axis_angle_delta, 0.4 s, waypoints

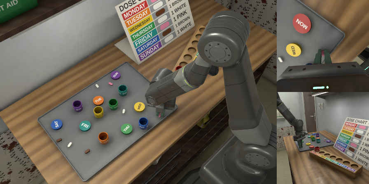R 437 75 858, 0 0 -100, -81 -59 0, 9. Base. Camera 45 540 1856, 44 -39 -81, -68 -74 -2

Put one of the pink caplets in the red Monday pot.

position: 0.4 -1.0 6.5; rotation: 0.04 -0.12 -0.99 0.8; gripper: 0.0
base: 0.0 0.0 0.0
